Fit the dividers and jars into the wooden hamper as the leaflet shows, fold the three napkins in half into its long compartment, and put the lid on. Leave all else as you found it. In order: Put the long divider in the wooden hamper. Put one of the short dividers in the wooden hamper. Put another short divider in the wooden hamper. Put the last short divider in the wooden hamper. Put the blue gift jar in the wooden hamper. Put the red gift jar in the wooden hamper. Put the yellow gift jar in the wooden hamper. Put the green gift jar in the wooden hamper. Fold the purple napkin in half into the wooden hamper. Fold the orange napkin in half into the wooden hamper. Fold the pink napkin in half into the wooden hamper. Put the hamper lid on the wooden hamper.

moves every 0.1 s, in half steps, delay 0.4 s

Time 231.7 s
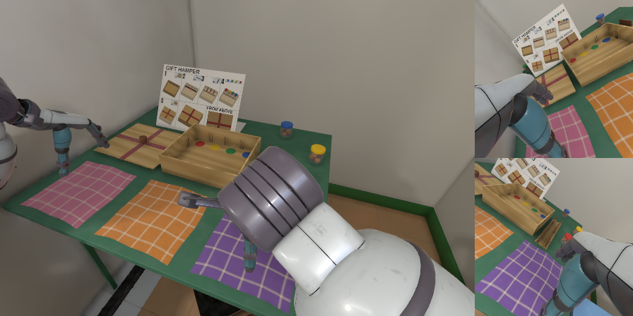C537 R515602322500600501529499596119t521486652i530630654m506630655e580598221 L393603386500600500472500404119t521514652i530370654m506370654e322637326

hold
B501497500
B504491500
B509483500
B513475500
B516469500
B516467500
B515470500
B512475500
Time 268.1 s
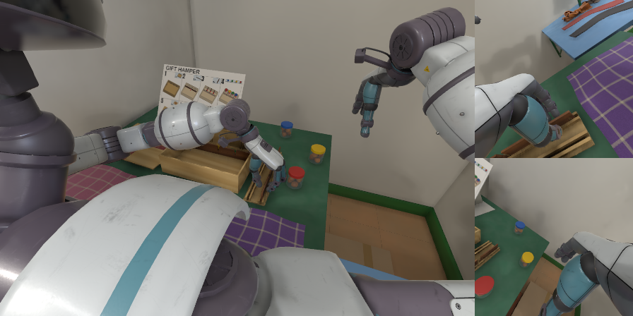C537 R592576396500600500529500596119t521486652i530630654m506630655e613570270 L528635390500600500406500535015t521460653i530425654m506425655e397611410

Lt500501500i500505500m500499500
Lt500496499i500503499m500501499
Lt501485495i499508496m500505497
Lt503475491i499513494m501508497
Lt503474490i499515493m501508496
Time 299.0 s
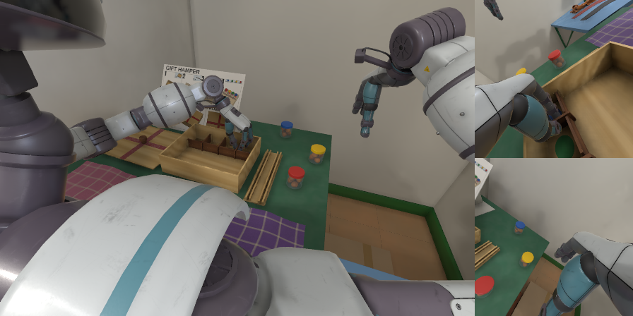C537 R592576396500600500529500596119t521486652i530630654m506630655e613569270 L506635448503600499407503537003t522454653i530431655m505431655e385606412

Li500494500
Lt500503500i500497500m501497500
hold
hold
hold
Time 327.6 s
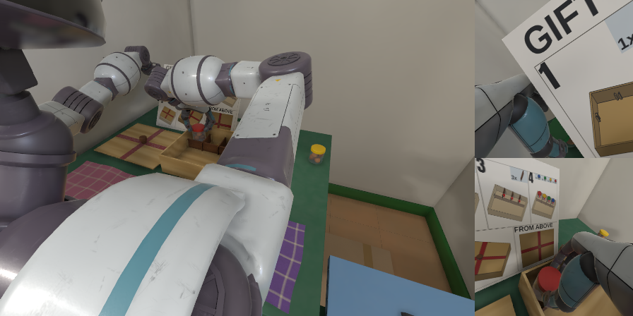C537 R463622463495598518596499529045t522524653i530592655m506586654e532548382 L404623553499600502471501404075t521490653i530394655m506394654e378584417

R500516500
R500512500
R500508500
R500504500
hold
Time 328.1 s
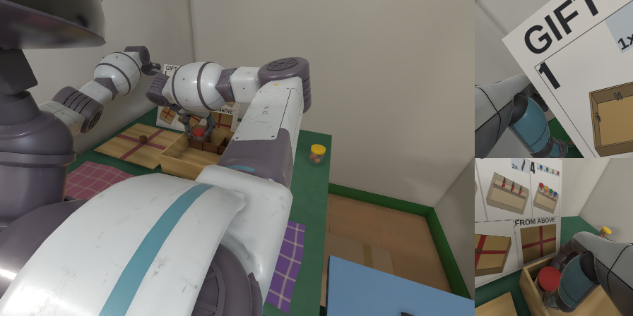C537 R463627463495598518596499529045t522524653i530592655m506586654e532551382 L404623553499600502471501404075t521490653i530394655m506394654e378584417

hold
Rt500509499i500494499m500498499
R502500499t501500500i500499500m500499500
Rt500499500i500501500m500501500
hold
R500498500t499500500i500501500m500501500
R500492500t500499500i500501500m500502500
R500484500t500495500i500505500m500506500
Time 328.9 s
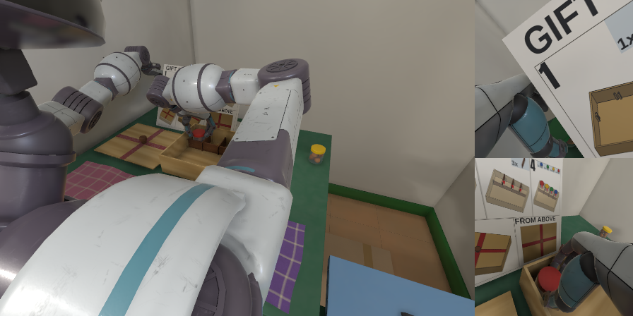C537 R463628463495598518596499529047t523522654i530593655m506586654e532552382 L404623553499600502471501404075t521490653i530394655m506394654e378584417

R500476500t499496500m500509500
R500468500t499499500i500502500m500507500
R500462500i500499500
R500472500i500498500
Rt500501500
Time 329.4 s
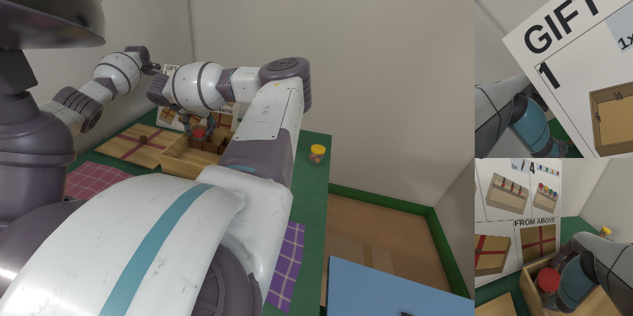C537 R463626463495598518596499529054t522519654i530597655m506591654e532551382 L404623553499600501471501404075t521490653i530394655m506394654e378584417

hold
hold
hold
R500490500t500499500i500501500m500502500
R501476502t500495500i500505500m500505500
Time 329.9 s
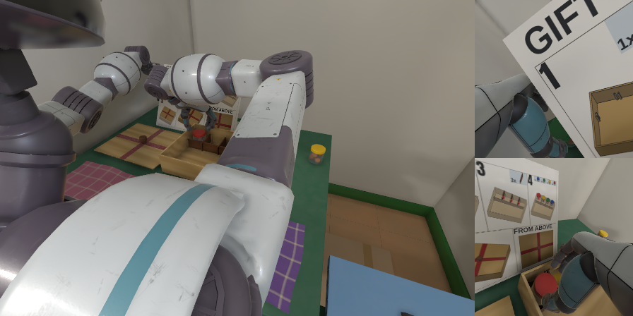C537 R463620463495598518596499529056t522519654i530597655m506596654e532547382 L404622553499600502471501404075t521490653i530394655m506394654e378584417

R507454501t500492500i500508500m500508500
R520442495t500491500i500508500m500508500
R550452488497498499500
R580472483496494497500
R601492480495492498500
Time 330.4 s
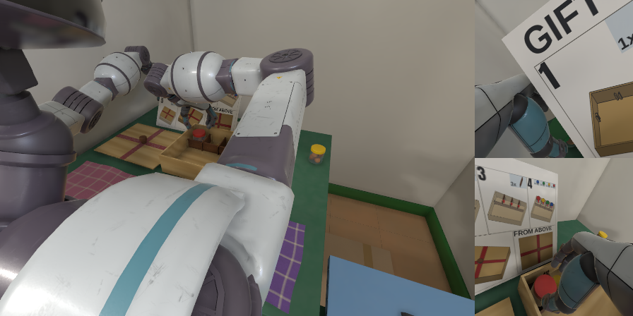C537 R463617463495598518596499529062t521517654i530600655m506600655e532546382 L404623553499600501471501404075t521490653i530394655m506394654e378584417

R604498480496492500500
R603500479495494498500
R600502478496494497500
R600500478496494497500
R602502477495494498500
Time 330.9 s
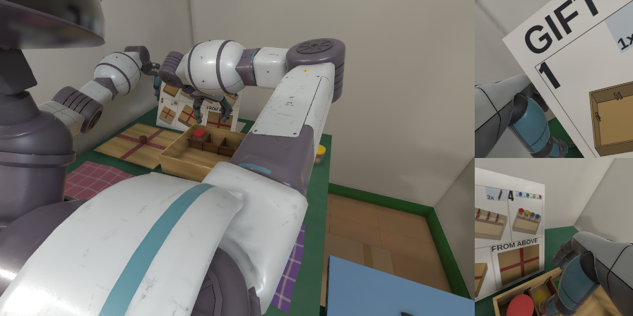C537 R480609460496599516594498533076t521510654i530606655m506606654e545540375 L404622553499600502471501404075t521490653i530394655m506394654e378584417

R603500479495494498500
R603500479495494498500
R600500478496494497500e564496439
R602500477496494497500e558494440
R602500477496494497500e558494435
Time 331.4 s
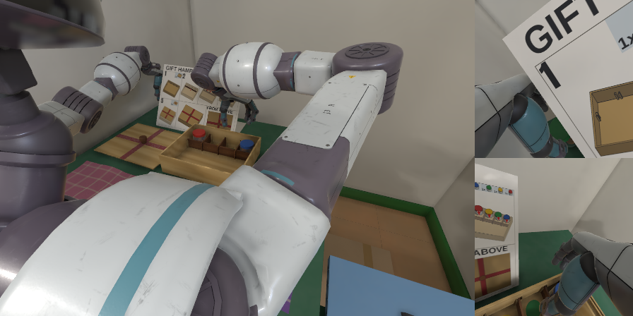C537 R506609455497599512592498538076t521510654i530606655m506606654e565539363 L403622553499600502471501404075t521490653i530394655m506394654e378584417

R603500479496494497500
R602502477495492498500
R601500480495492498500
R601500480496494497500
R601500480496494497500
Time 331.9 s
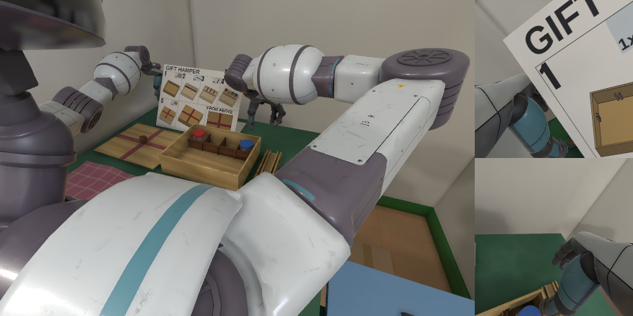C537 R531609450498600509590498543076t521510654i530606655m506606654e581538348 L404622553499600502471501404075t521490653i530394655m506394654e378584417

R602500477496494497500e538502437
R602502477497494499500e535502439
R602502477497494499500
R600504478496494497500
R592518480496494497500
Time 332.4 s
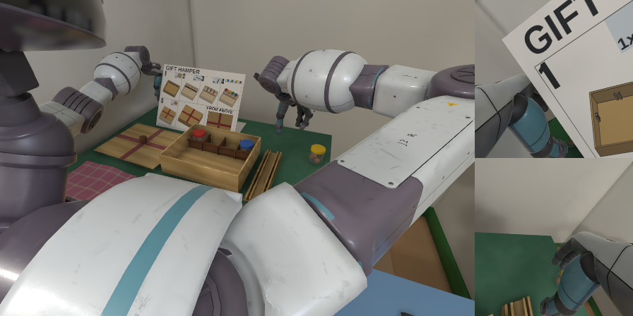C537 R557610445500600505587498549076t521510654i530606655m506606654e593540332 L404623553499600502471501404075t521490653i530394655m506394654e378584417

R580536483496494497500
R551552489
R521558497
R502546499e501514502
R497530499e499502503
